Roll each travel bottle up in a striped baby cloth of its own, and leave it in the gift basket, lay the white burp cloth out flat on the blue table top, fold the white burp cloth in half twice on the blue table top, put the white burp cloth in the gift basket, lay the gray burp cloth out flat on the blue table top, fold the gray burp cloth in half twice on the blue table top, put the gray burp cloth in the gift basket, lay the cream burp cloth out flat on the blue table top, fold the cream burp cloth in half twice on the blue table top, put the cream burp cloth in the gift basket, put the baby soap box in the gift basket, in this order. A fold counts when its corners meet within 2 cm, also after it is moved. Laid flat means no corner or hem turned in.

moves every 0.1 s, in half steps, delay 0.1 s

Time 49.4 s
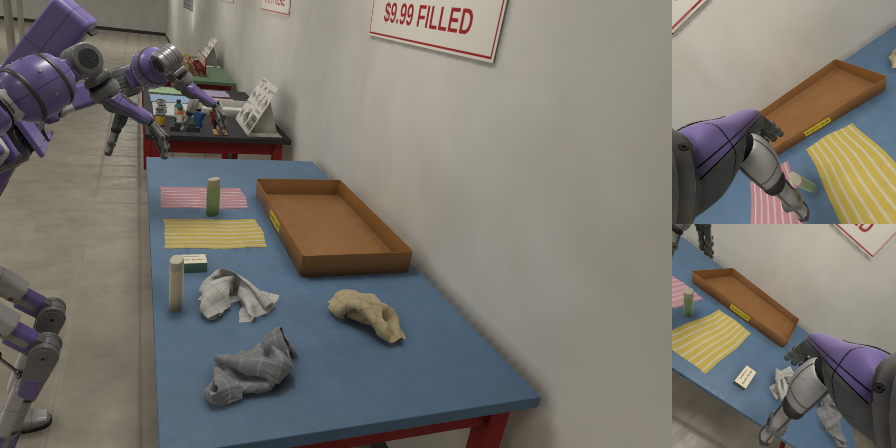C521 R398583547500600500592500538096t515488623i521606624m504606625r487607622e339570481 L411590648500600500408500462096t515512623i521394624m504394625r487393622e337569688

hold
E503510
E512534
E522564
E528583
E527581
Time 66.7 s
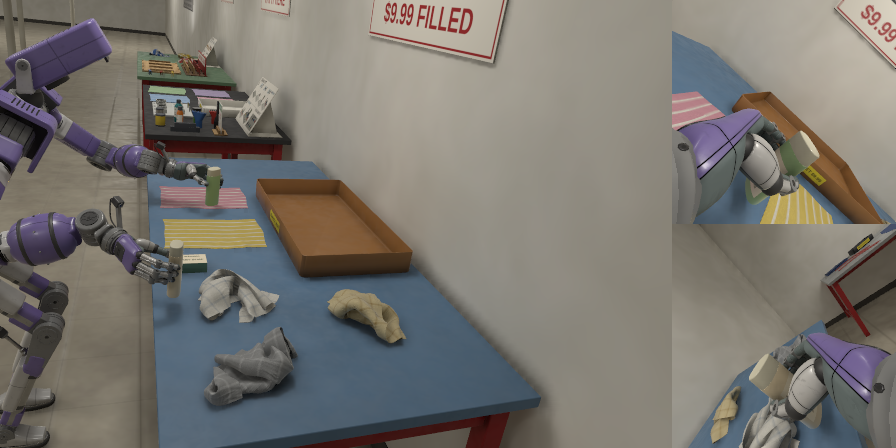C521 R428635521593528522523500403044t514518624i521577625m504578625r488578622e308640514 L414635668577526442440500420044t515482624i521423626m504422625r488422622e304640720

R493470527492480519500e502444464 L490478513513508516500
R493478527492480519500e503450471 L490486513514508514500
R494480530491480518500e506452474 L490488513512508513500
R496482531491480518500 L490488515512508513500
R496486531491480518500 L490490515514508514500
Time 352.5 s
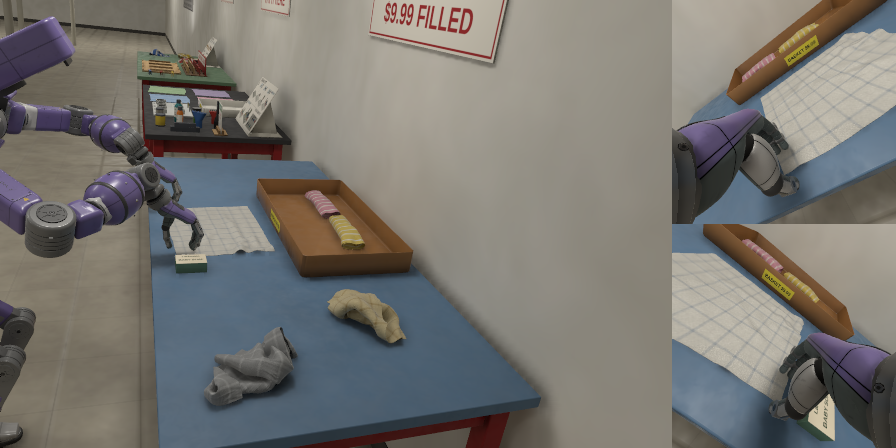C521 R412660586499600499591501541045t515517625i521577625m504577625r487577622e366621505 L377660660499600499409498459044t515483624i521424626m504423625r487423622e293609694

R499512497 L502510501500498500500
L500504500
hold
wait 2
R500502500
L500504500
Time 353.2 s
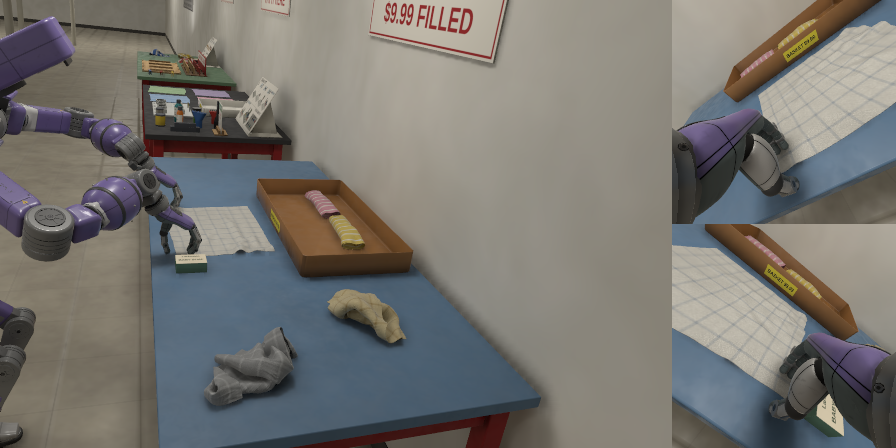C521 R412662586499600499591501541045t515517625i521577625m504577625r487577622e366621505 L378662660499600499409498458044t515483624i521424626m504423625r487423622e293609694

R498504499
R499504502 L500506500
R500506500 L500506500
L500506500
hold
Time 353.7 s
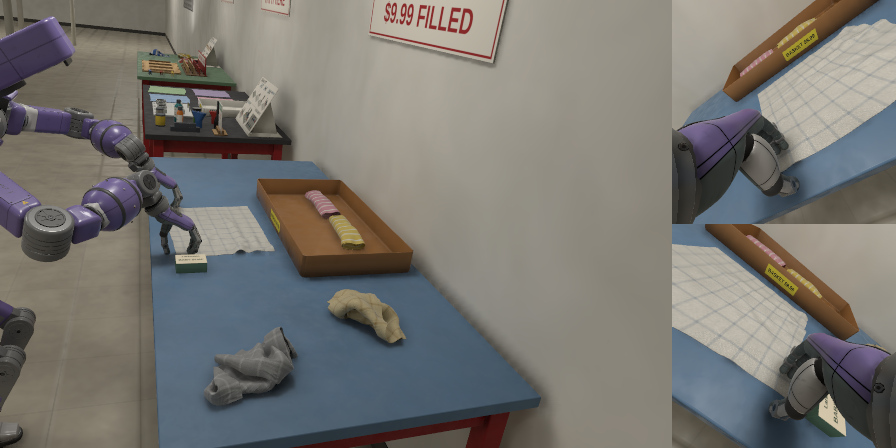C521 R412663586499600499591501541045t515517625i521577625m504577625r487577622e366622505 L378663660499600499409498458044t515483624i521424626m504424625r487423622e293610693

R500502500
hold
Li500499499m500499500
hold
R496504499 L498504499
R491504497m501500500 L494504498
R485504494 L491504497500502500500i500500501
R483504494500502500500 L489504496
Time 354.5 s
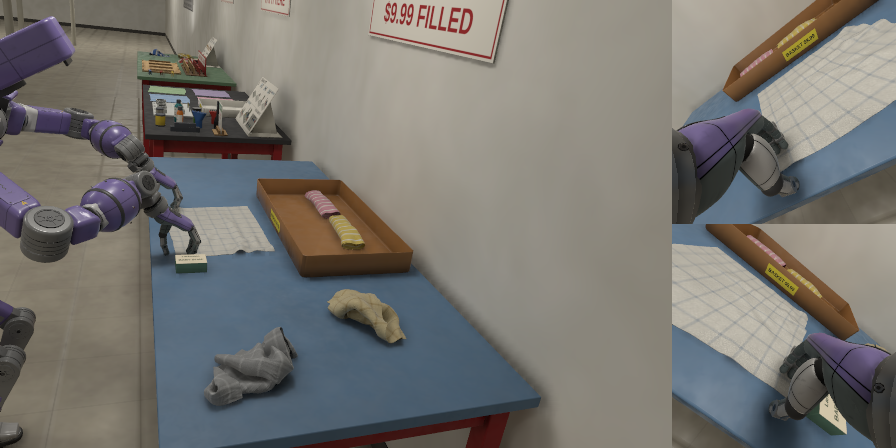C521 R410663586499600499591501541045t515517625i521577625m504577625r487577622e365622503 L377663660499600499409499459045t515483624i521423625m504423625r487423622e292610694

R479504492i500499500 L487504495
R478504492 L485506494500502500500
R476504489499502502500 L485506494i500502500
R476504489m499500500 L485506494m500501501
R476504491500502500500 L485504494
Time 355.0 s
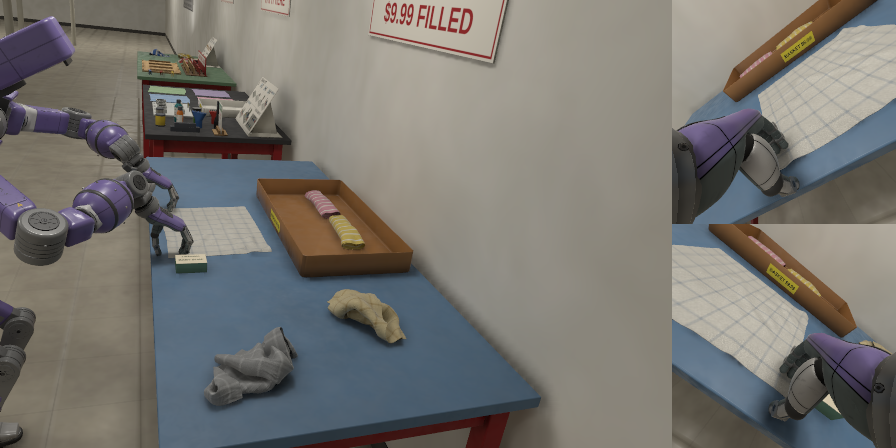C521 R404663583500600500592500540045t515517625i521577625m504577625r487577622e364623500 L374663659500600500408500460046t515483624i521422626m504422625r487423622e290610694

R476504491500502500500i500498500 L483506494i500502499
R476504491 L483506494500502500500m500502500
R476504491500502500500t500502500i500497500m500498501r500498500 L483506494t500498500i500502500m500503500r500501500
R479506492503502491500t501505499m500499500r500494500 L484508496505502491500t500495499i500503500m500502499r500506500
R484510492510502478500t500502500i500498500m500499500r500498500 L484510496510502478500t500499500i500501500m500502500r500502500
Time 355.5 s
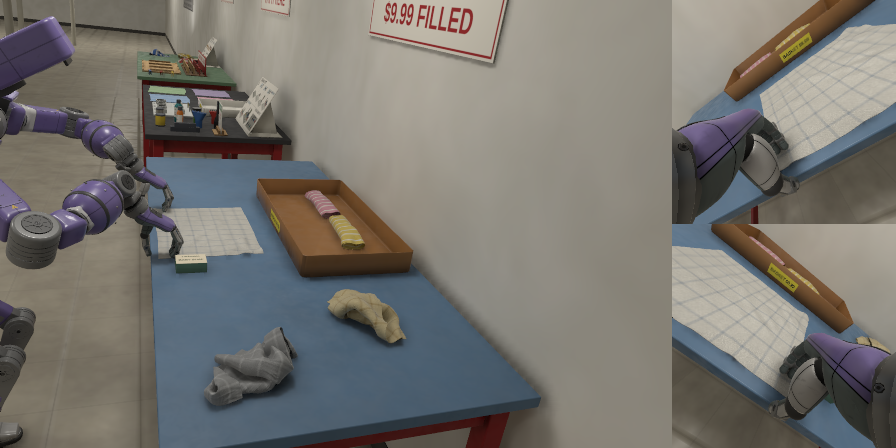C521 R399663581503600501592496538042t515519624i521575625m504576625r487575622e361624497 L370663657503600502408504461041t515481624i521426625m504424625r487425622e287611695

R484512492513502471500t500502500i500499500m500499500r500496500 L483510494511502470500t500496500i500502500r500504500
R483510494511500470500t500506499i500496499m500497500r500497500 L483510494511500470500t501487498i500507499m500504500r500503500
R484508496511500470500t500502500i500497500m500496500r500499500 L485510494513500471500t500498500i500502500m500504500r500501500
R486508497513502471500t500503500i500498500m500499500r500498500 L487510495513502471500t500495500i500503500r500503500
R487508495514502469500t500499500m500499500r500499500 L488510493512502468500t499504501i500499501m500501500r500501500
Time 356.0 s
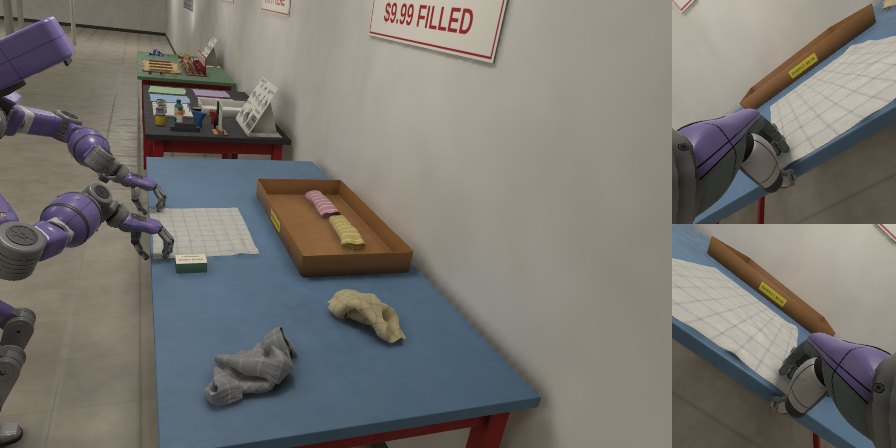C521 R396665580530595512588468535035t515523624i521572625m504574625r487571622e354629490 L367665656530595513412532464031t515474624i521430625m504427625r487429622e279616696

R487508495512500468500t500503500i500496500m500495500r500497500 L489510496512502468500t500499500i500501500m500501500r500503500
R489508496512500468500m500495500 L489510496512502468500t501489498i500507499m500505499r500504500
R489508496514500469500t500503500i500496500m500495500r500497500 L489510496512500468500t500498500i500504500m500504500r500503500
R489508496514500469500t500501500i500499500m500499500r500496500 L489510496512500468500m500505500
R491506497512502468500t500506499i500497499m500498499r500496500 L489510496514502469500t500502501i500501500m500500501r500502500
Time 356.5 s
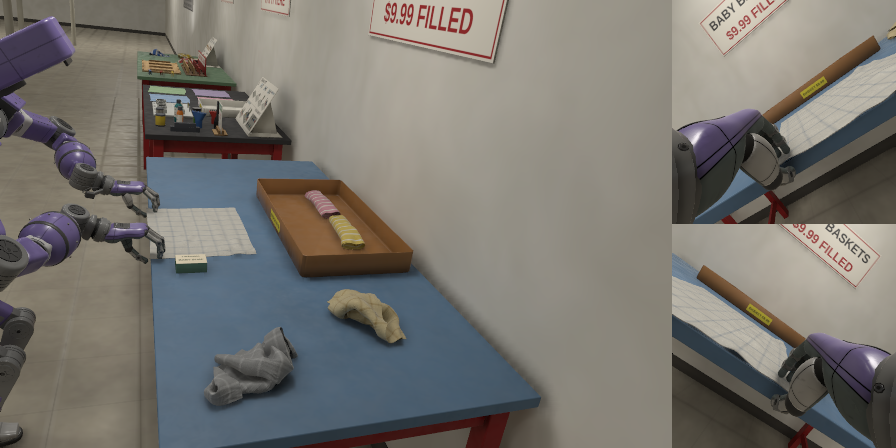C521 R394666579553582521577443530027t515526624i521568625m504569625r487567622e345635485 L365667656553582521424557469023t516469623i521432625m504430625r487434622e272624694

R491506497510502472500t500502500i500497500m500496500r500498500 L491508497512502473500t501489497i500508498m500503499
R491504497510500474500t500501500i500499500m500499500r500498500 L491506497510502474500t500498501i500505500m500504500r500503500
R491502497509500476500t500498501m500500501 L491504495509502476500m500505500
R493502497508500479500t500500501i500499500m500499500r500498500 L491504497508500478500m500504500
R496502499505500487500t500505499i500497499m500498499r500497500 L494504498505500487500t500493498i500506498r500504500
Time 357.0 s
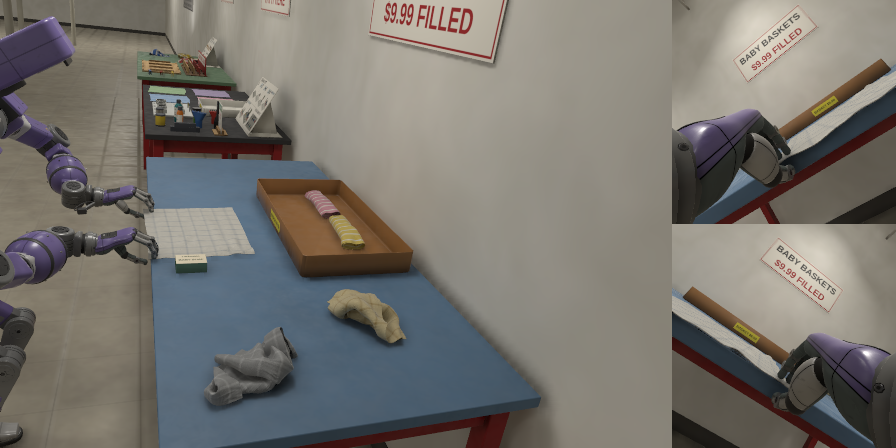C521 R392667579571565527561424523024t515528624i521566625m504567625r487563622e339640485 L364667655571565527439576477018t515468625i521435626m504435625r487437622e269630691

R498502499t500502500i500500501m500498500r500500499 L498502499502500494500t500500499i500502500m500502500r501500500
Rt500502499i500501500r500501500 Lt500502500i500502500m500502500r500499500
Rt500507498i500497499m500498499 Lr500498500
Rt500499500i500499500m501500500 L500502500
R502500501m500501500
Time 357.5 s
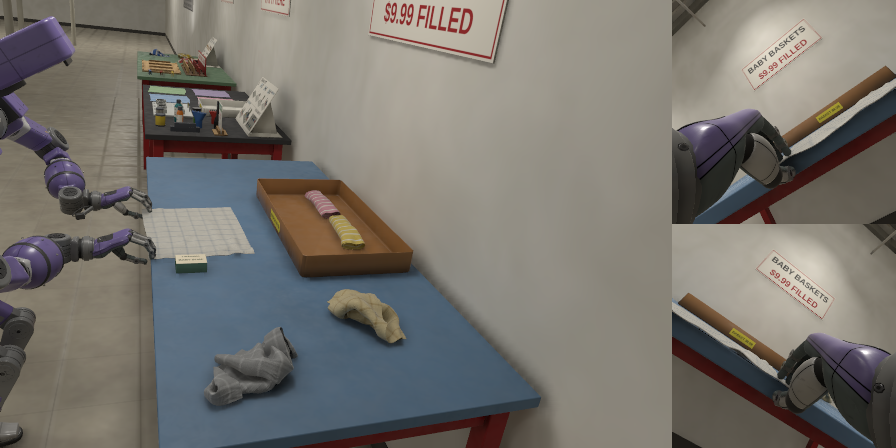C521 R392667579573562528558421522014t515534623i521563624m504564625r487563622e339641485 L363667655574561528443579478017t515469624i521437626m504437626r487437622e269630691

R506498502t500494502i500503501m500502501r500502500 Li500502499m500502499
R507498503t500492501i500506500m500505500r500507500
R511502504t500492500i500507500m500506500r500508500
R511506504t500495500i500504500m500504500r500505500
R509514505t500495500i500504500m500505500r500505500
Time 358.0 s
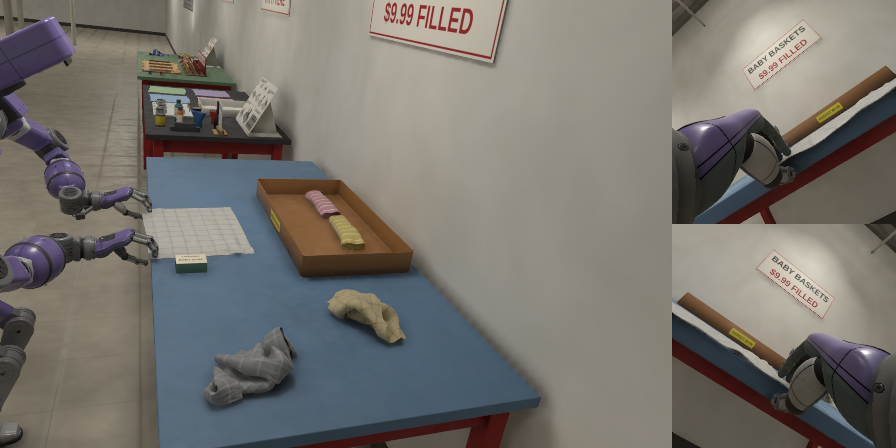C521 R394667579573562528558421522031t515524624i521570625m504570625r487570622e339641486 L363667655574561528443579478017t515469624i521437625m504437625r487437622e269630691

R505514504i500503500m500503500 Lm501502499
hold
Li500502500m500503500
hold
Li500503500
hold
R502502501
hold
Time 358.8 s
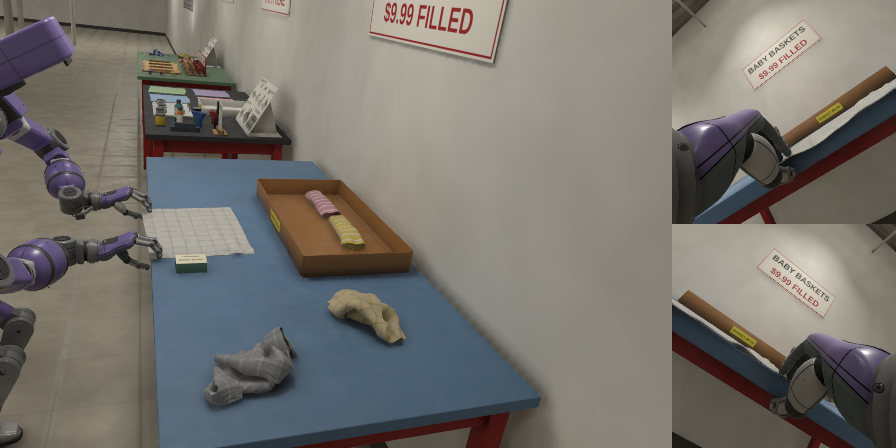C521 R395669580573562528558421522039t515520624i521574625m504574625r487574622e339642487 L363667655574561528443579478016t515469624i521438626m504438626r487437622e269630691

Li499502499m500502499
R498504499
R496504499 L500504500
R493502497 L498504499i500502499
R489502496 L496504499
R487502495i500498500m500498500 L496502499m501502499
R488502493 L496502500
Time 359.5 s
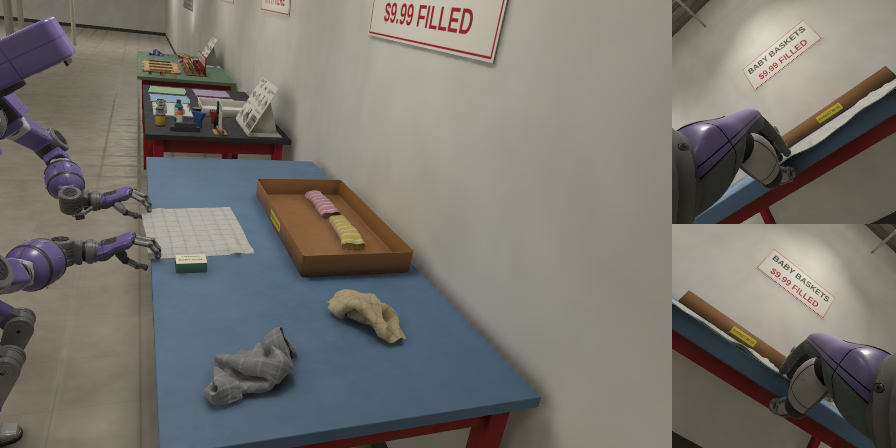C521 R393669579573562528558421522040t515520624i521575626m504575625r487574622e338642486 L363667654574561528443579478017t515469624i521437625m504437626r487437622e269631691

R489502494 L496504500i501502499
R491502497m500497500 L496504499m500502499
R492502499i500497499
Rm500497499 Li500502500
Rm500496499
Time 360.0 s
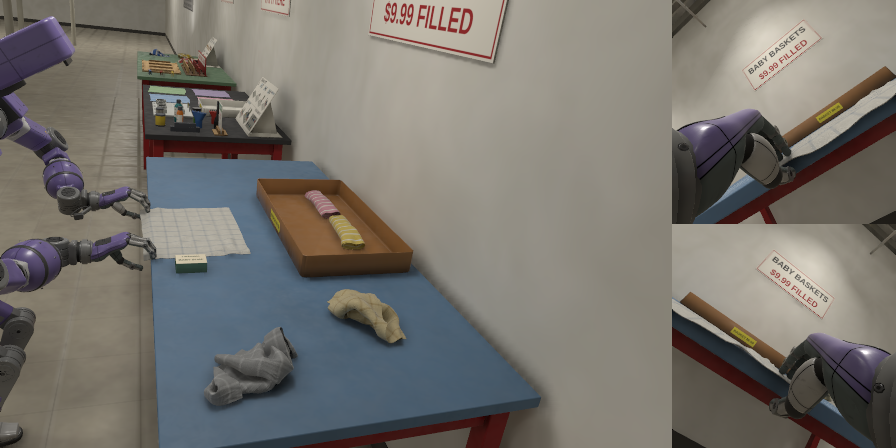C521 R390669578574562528557421522040t515520624i521574625m504575626r487574622e337642485 L362667654574561528443579478017t515469624i522438625m505437625r487437622e269631691

Lm499503499
hold
Ri500498500 Li499501500
Rm500497499
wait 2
Rt500501500m500497499r500499500 Lm501502500r500501500
R503500499t500505500i500495500m500494500r500494500 L502500501t500495500i500505500m501505500r500506500
R504496500m500495500 L504496501
R506492502t500505500m500495500r500494500 L506496502t500495500i500506500m500505500r500506500
R506490502t500504500i500495500m500494500r500494500 L504496501t500496500i500506500m500506500r500506500
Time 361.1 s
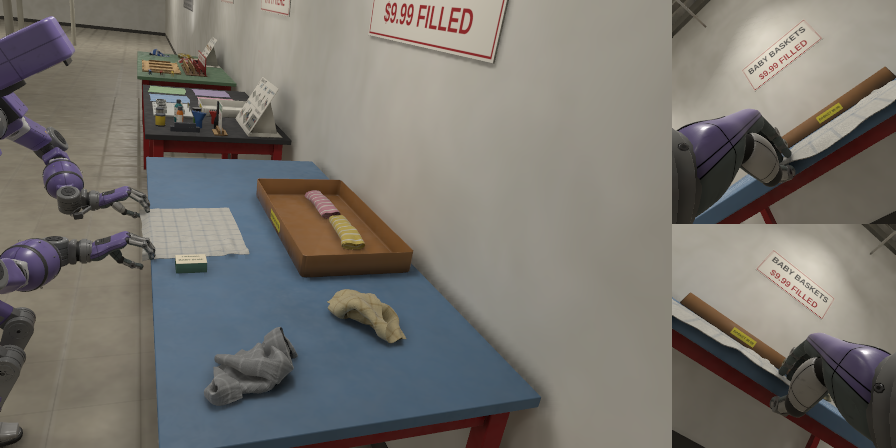C521 R391668578573562528558421523030t515525624i521570625m504570625r487568622e338642485 L362666654574561528443579478008t515464624i521441626m504441625r487443622e269630691

R506488502t500504500i500495500m500495500r500494500 L504494501t500496500i500506500m500505500r500506500
R506488500t500504500i500495500m500495500r500494500 L506494502t500495500i500507499m500506499r500506500
R506488502t500505500i500495500m500494500r500494500 L506492502t500495500i500508499m500507499r500506500
R506488502t500504500i500495500m500494500r500494500 L504492501t500494499i500508498
R506490502t500505500i500495500m500494500r500494499 L504494501t500492499i500507498m500507499
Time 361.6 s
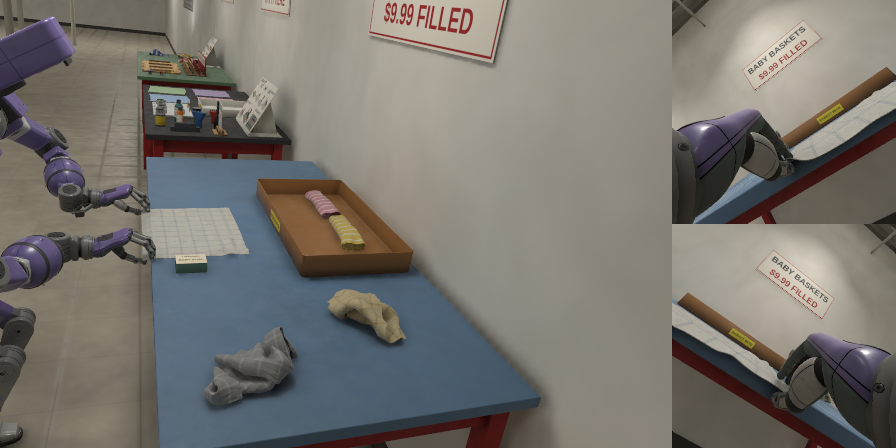C521 R392665579573562528558421523017t515531625i521563625m504562626r487559622e339641485 L363664655574561528443579478001t515462625i521447626m504446626r487451622e269630692

R504492500t500505500i500495500m500494500r500494499 L502496501t500495499i500504499m500503499
Rt500505500i500495500m500494500r500494500 Lt500488496i499508497m500504497
R500498500t500505500i500495500m500494500r500495500 Lt501481493i498512495m501507496
Rt500505500i500494500m500494500r500495500 Lt502477491i498514494m501508496
Rt499505500i500494500m500494500r500496500
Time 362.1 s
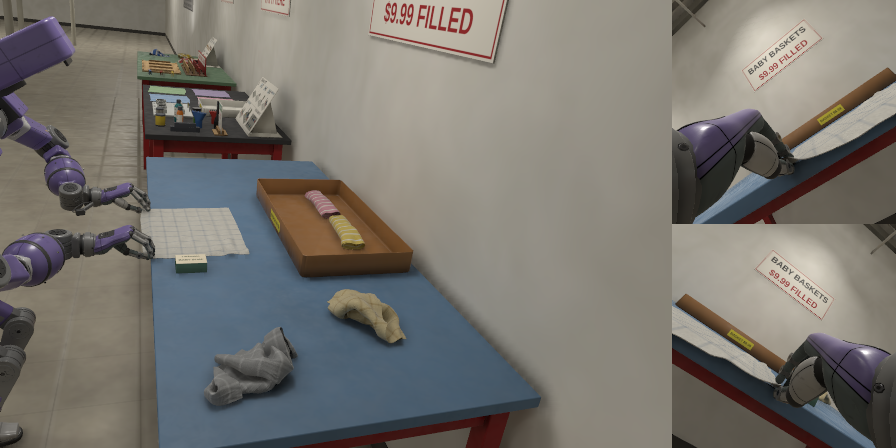C521 R393664579573562528558421523001t516538625i521555626m504552626r487550622e339641485 L364664655574561528443579478000t515461625i521447626m504447626r487453622e269629692

Ri500494499m500495499
Rt500504499i500497499m500497499
Rt500512497i499493498m500496498
hold
Rm501496498
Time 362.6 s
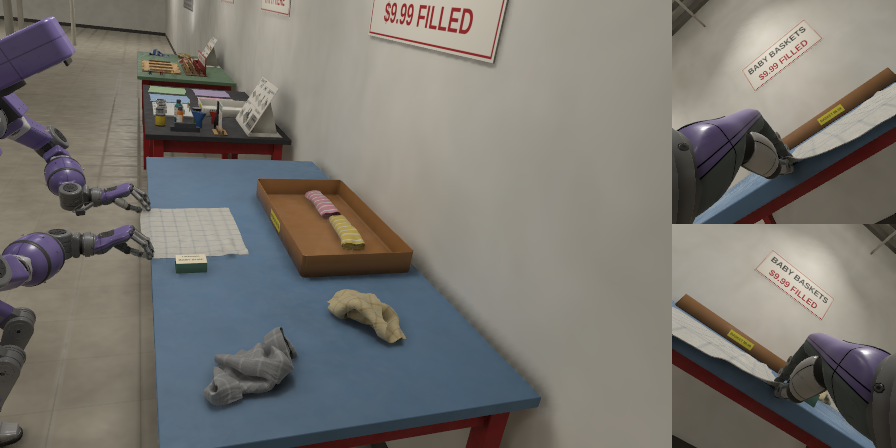C521 R393664579573562528558421522000t515539626i521553626m503549626r487547622e339641485 L364664655574561528443579478000t515461625i520447626m504447626r487453622e269629692

Rt501512496i499491497m501495498
Rt501513495
Rt501515494i499490496m501494497
Rt501516494i499490496
R502500501t501517494i499489496 L502498501
R502494501499500502500t501518494m500494497 L502494501499500502500
R502488501499500504500t501519493i499488495 L502486501499500504500
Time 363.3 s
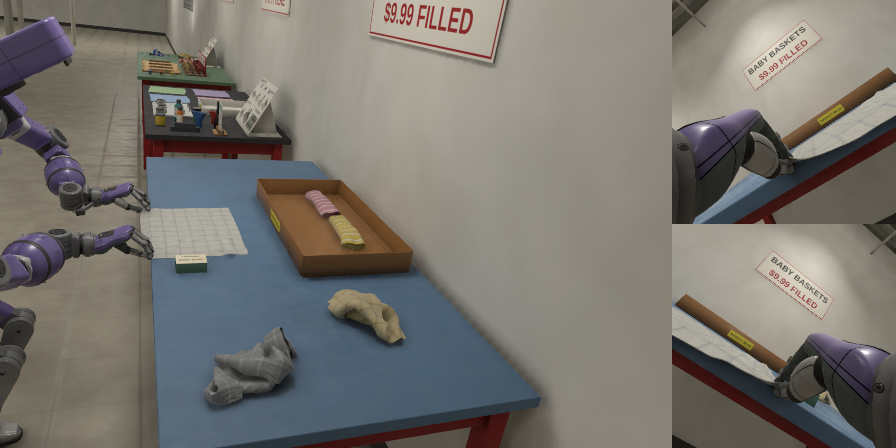C521 R393664579573562528558422523000t516540625i521552626m504548626r487547622e339640484 L364663655574561528443579478000t515461625i520447626m504447626r487453622e269629692

R502480501498502506500t501520492i498488495 L502480501497500507500
R502472501497502509500t501521492i498487495m501494497 L502472501496500511500
R504464501495500513500 L504466501495500513500
R507462503494500517500e528474500 L507462503494500517500
R513464505492500521500 L515462506492500521500
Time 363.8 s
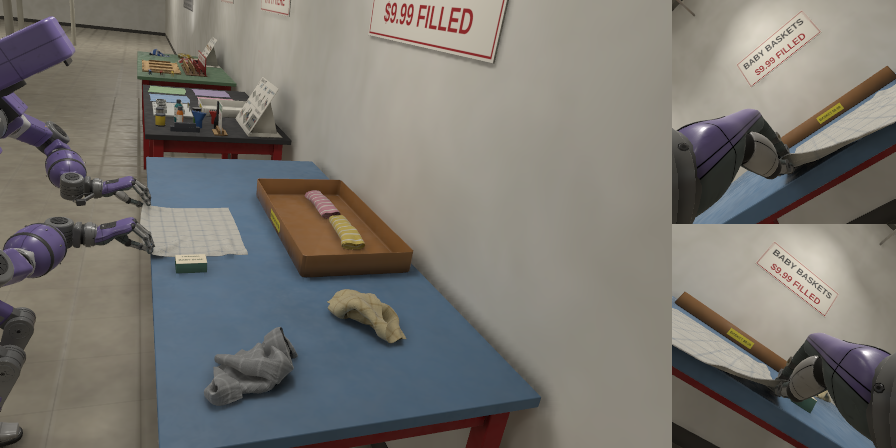C521 R393656579567570525565429525000t516541625i522552626m504547626r487547622e343637484 L364656655567570526435571475000t515461625i520447626m504447626r487453622e269624694

R519466507492500522500 L518464509492500522500
R522468510492500522500 L522468510492500522500
R526470512492500522500 L526470510492500522500e524468509
R527472512492500522500 L528472510492500522500e529466509
R528472510492500522500 L528472510492500522500
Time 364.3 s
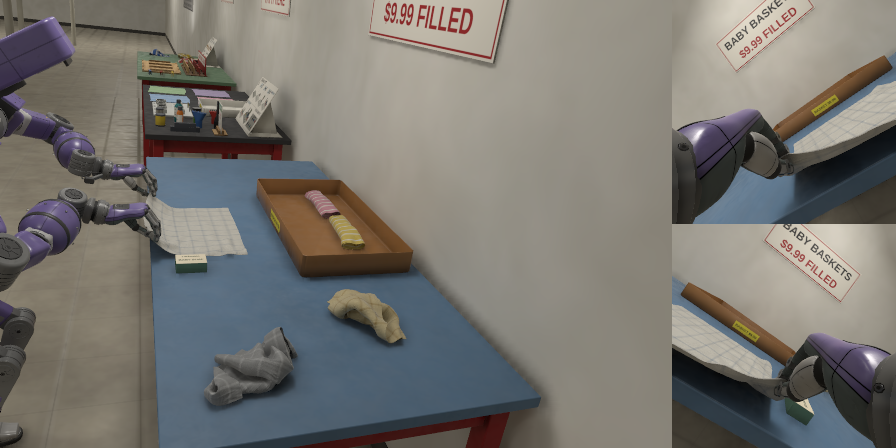C521 R398649581553583520577444529000t516541625i522553626m504547626r487547622e352631489 L369649657552583520423556471000t515461625i520447626m504447626r487453622e275616697

R526472510492500522500 L526472510492500522500
R526472510492500522500 L526472512490500520500
R526472510492500522500 L526472512490500520500
R526472512492500521500 L526472510492500521500
R527472512492500521500 L526472510492500521500
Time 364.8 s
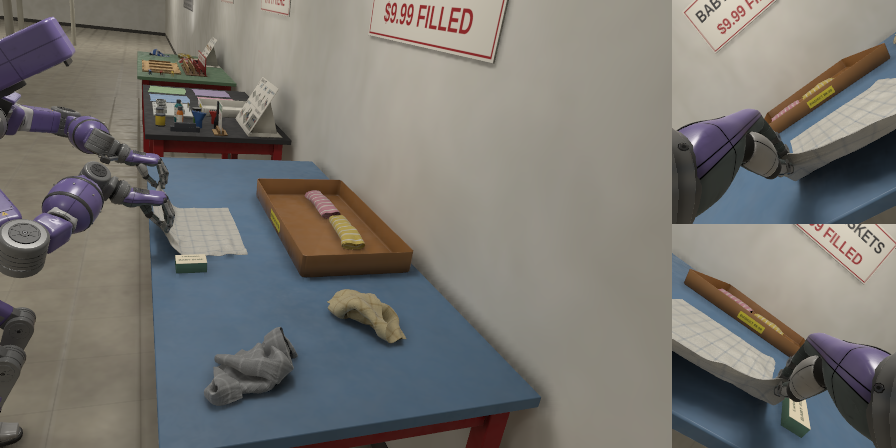C521 R405642583535593513587463533000t516541625i522553626m504547626r487547622e361625496 L376642660535593513414538467000t515461625i520447626m504447626r487453622e282609697

R527474512492500521500 L527474512492500521500
R529474513492500521500e528470534 L529474513492500521500
R532476512492500521500 L530478511492500521500
R534478513492500521500 L531480514492500521500
R531484514493500519500 L531484514493500519500
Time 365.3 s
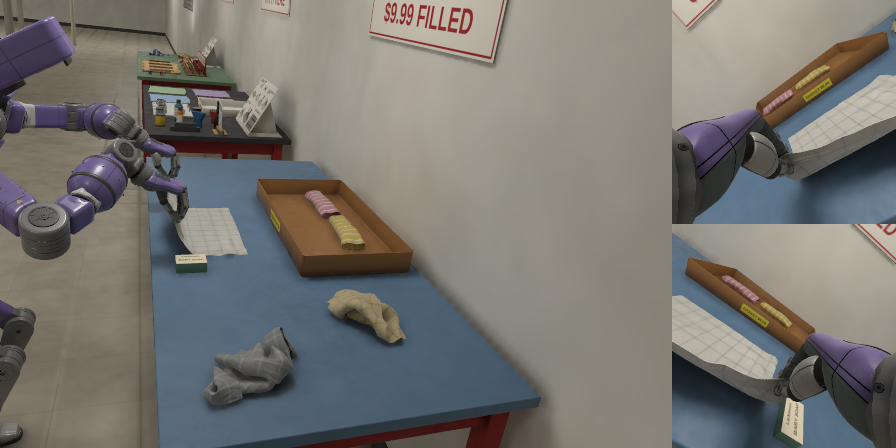C521 R412636586516598506592483535000t516541625i522553626m504547626r487547622e368618506 L383636662517598507408518465000t515461625i520447626m504447626r487453622e292604695

R529486513494500515500 L532484512494500517500
R524490509495500513500 L526490510495500513500
R519492507497500509500 L519492507497500509500
R512494507498500506500 L511494506498500506500
R506498502 L506496502
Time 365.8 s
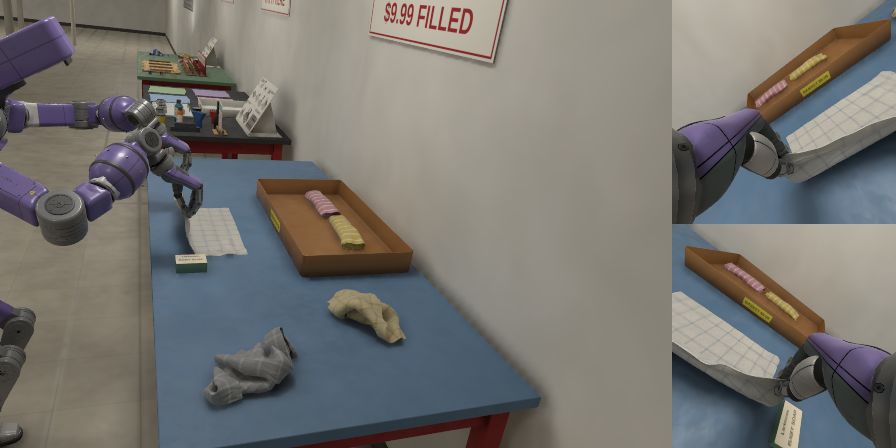C521 R418633589504600502593496536000t516542625i522553626m504547626r487547622e371614513 L389633665504600502407505465000t515461625i520447626m504447626r487453622e299601692

L502500501
hold
hold
hold
hold
L500500500499500502500 B503500500
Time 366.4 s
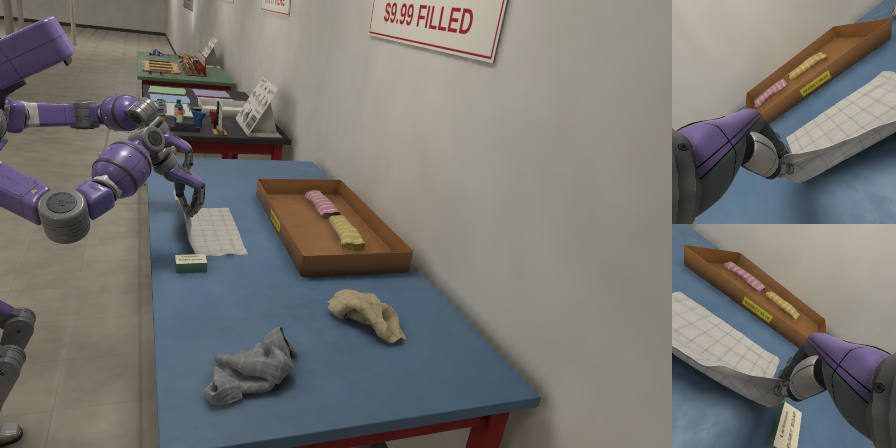C521 R418633589504600501593496536000t516542625i522553626m504547626r487547622e371614513 L389632665504600502407504465000t515461625i520447626m504447626r487453622e299601692

B513500500
B523500500
R507504503499500502500 B525500500
R506504502 B516500500
hold
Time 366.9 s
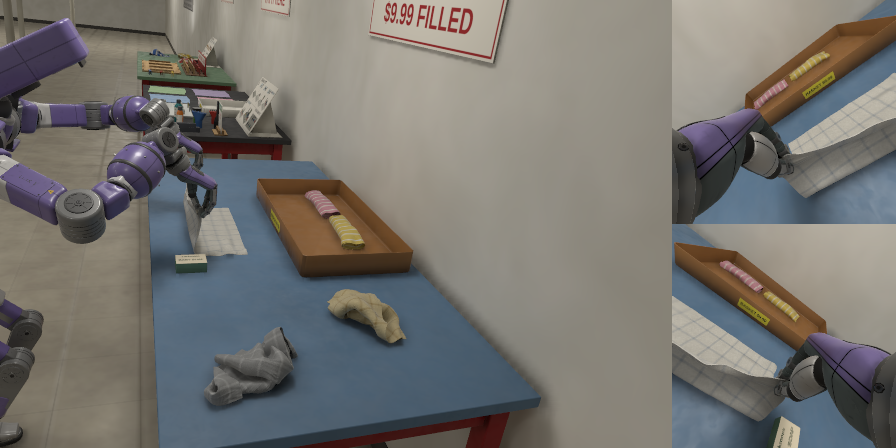C521 R428633593503600501593497536000t516542625i522553626m504547626r487547622e380614516 L399633669503600501407503465000t515461625i520447626m504447626r487453622e308601695

hold
hold
hold
hold
hold
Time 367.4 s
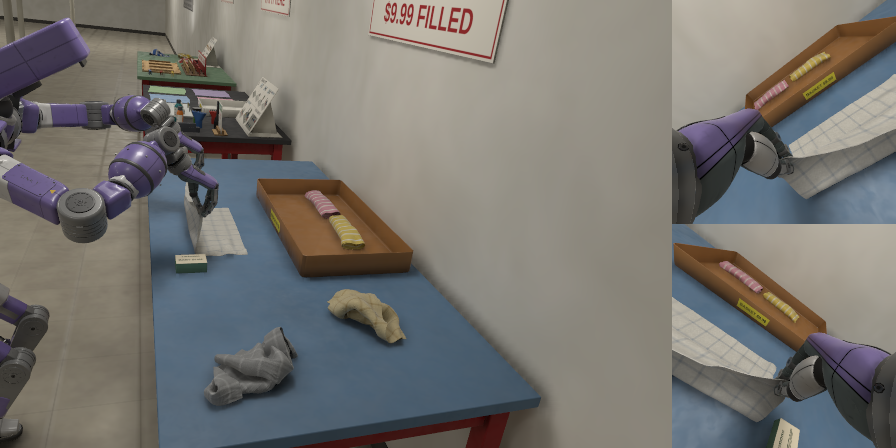C521 R426633592503600501593497536000t516542625i522553626m504547626r487547622e380614516 L397633668503600501407503465000t515461625i520447626m504447626r487453622e308601695

hold
hold
hold
hold
R504502501 L504502501
R507506503499500502500 L507506505499500502500
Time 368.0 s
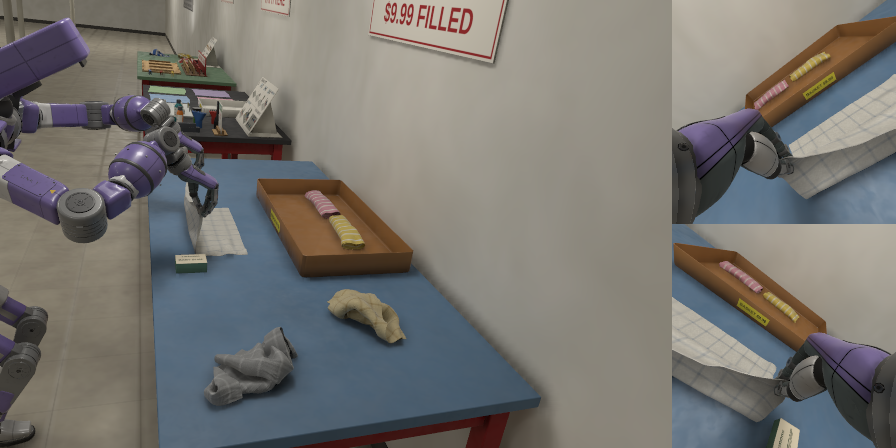C521 R427633592503600501593497536000t516542625i522553626m504547626r487547622e380614516 L398633668503600501407503465000t515461625i520447626m504447626r487453622e308601695

R512512502499500504500 L512512507499500504500
R516516504499500504500 L516516508499500504500
R521520506499500504500 L520520510499500504500
R525522507498500506500 L524522511498500506500
R525522507498500506500 L524524511498500506500
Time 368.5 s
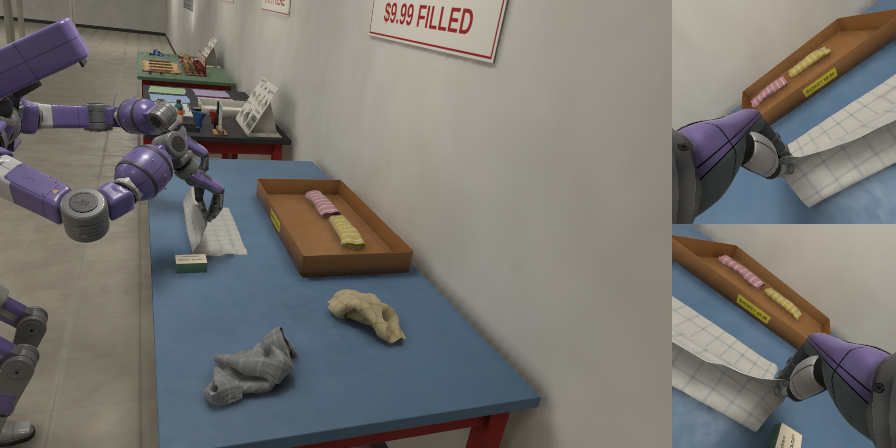C521 R431637594499600500593501536000t516542625i522553626m504547626r487547622e380615520 L402637670499600500407499465000t515461625i520447626m504447626r487453622e311603693

R525522507499500504500 L524524511499500504500
R523522506499500504500 L524524511499500504500
R522524508499500504500 L524524511499500504500
R525524507499502504500 L522524510499500504500
R525524507499502504500 L522524510499500504500
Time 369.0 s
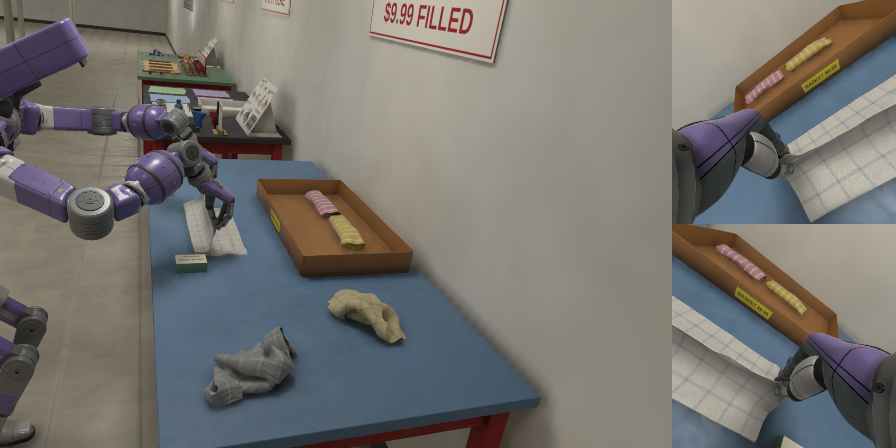C521 R437643596495600498593506536000t516542625i522553626m504547626r487547622e381616525 L408643673495600498407495465000t515461625i520447626m504447626r487453622e316605689

R522524508499500504500 L524524511499500504500
R522524508 L522524510
R522524508497500501500 L522524510499500502500
R522524508497500501500 L522524510499500502500
R522526508499500502500 L522526508499500502500
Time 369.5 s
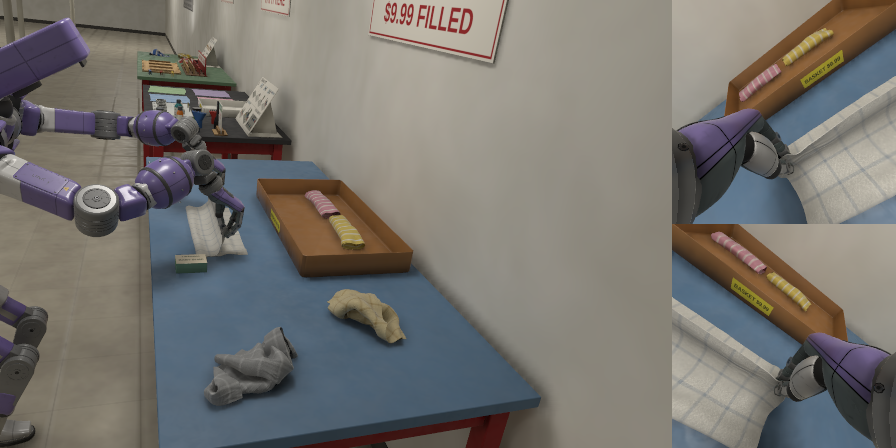C521 R443650598492600497593509535000t516542625i522553626m504547626r487547622e381616531 L414650676492600497407491465000t515461625i520447626m504447626r487453622e321607685

R522526508499500502500 L522524508499500502500
R519522507499500502500 L521522508
R515518506 L516518508
R513514505 L511514506
R509512503500500500500 L507510505
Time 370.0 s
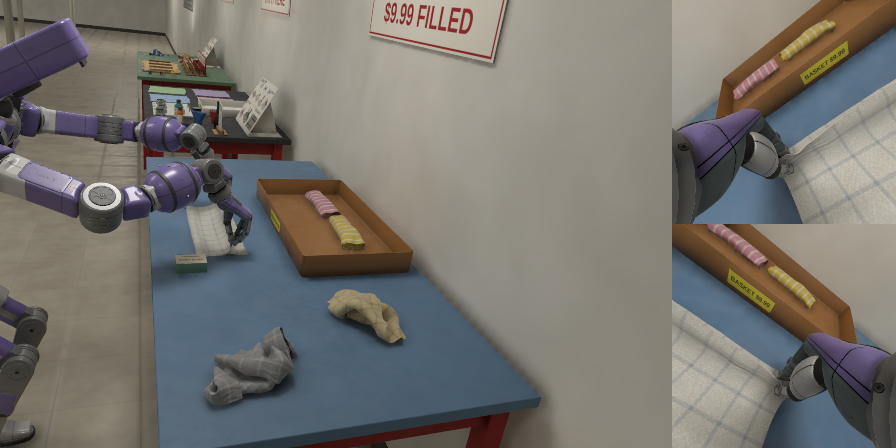C521 R448655600490599496593510535000t516542625i522553626m504547626r487547622e381616536 L419655678491600496407490465000t515461625i520447626m504447626r487453622e325608681

L506506502
L502502501499500502500
L500500500
hold
hold
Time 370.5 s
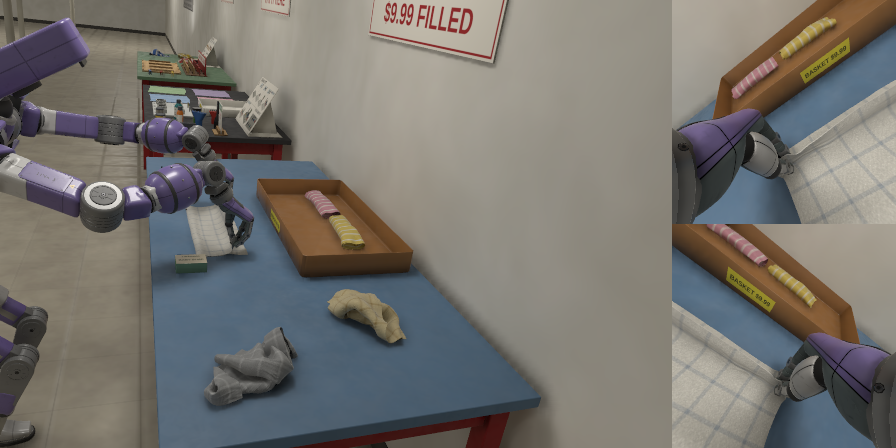C521 R448656600490599496593510535000t516542625i522553626m504547626r487547622e381616537 L419656678490599496407489465000t515461625i520447626m504448626r487453622e326609681

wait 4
R504508501499500504500 L504506501501500503500
R507514505498500506500 L507512503499500504500
R509516505498500506500 L511516504498500506500
R509514505498500506500 L511516504498500506500
R509514503498500506500 L511514504498500506500
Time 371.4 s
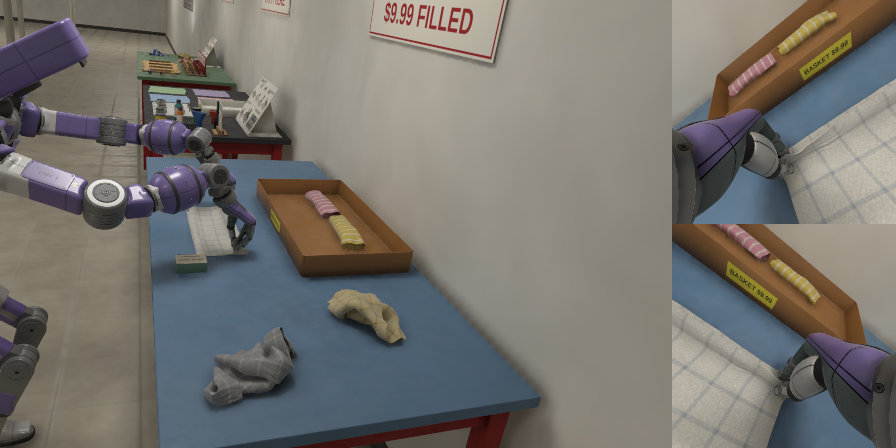C521 R450659601486599495592515535000t516542625i522553626m504547626r487547622e381615541 L421659679486599495407486465000t515461625i520447626m504448626r487453622e330609677

R509514505498500506500t501519493 L509514503498500506500t502479492i499514495
Rt500512495i499492497m500499498r500504500 L506510502t501485495i500509497m500503498r500496500
Rt499499499i499502499m500509500r500508500 Lt501498498i501497500m500495499r500493499
R501500498t499490500i499510500m500512499r500512500 Lt500507499i501489500m500490499r499482502
Rt499487500i499512500m500514500r501508499 Lt500508499i500492498m500490499r500487500
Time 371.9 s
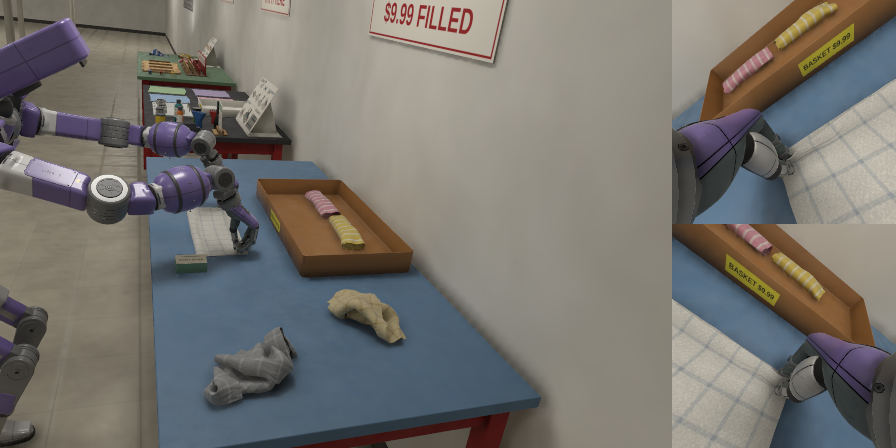C521 R451661601484598494592517535006t515537624i521559626m504557625r487557621e381614545 L422661679484599494408483465007t515464624i521443627m504441625r487440623e332609674

Ri500508499r500509500 Li500490498
Rt500496500i500502499 Li500495499m500498500
Rm500501500 Lt500501500i500497501
Ri500499500
hold
hold
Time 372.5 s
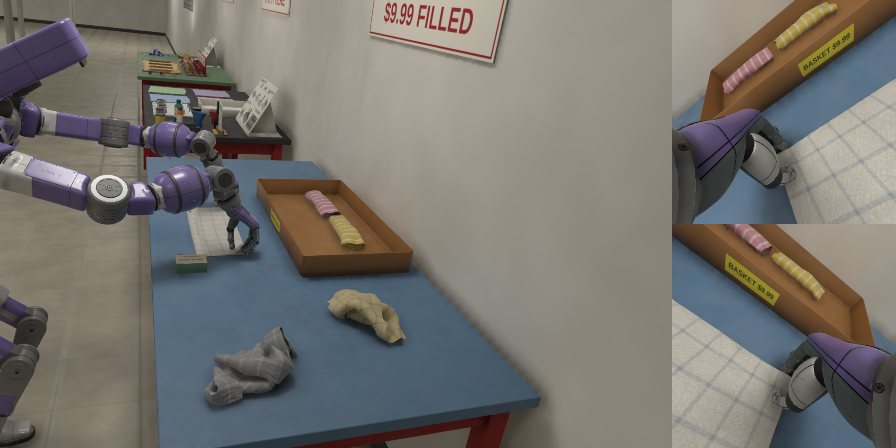C521 R451661601484598494592517535018t515530624i521563625m504564625r487564622e381615545 L422661679484599494408483465018t515470624i521436626m504437625r487436622e332609674

R504500501501500498500 L504500501
R509500503501500496500 L509500503501500496500
R512502507501500496500 L513500505
R514500507502500494500 L515502506502500494500
R516500508503500493500 L519500507503500493500
R519500507503500491500 L518502509503500493500
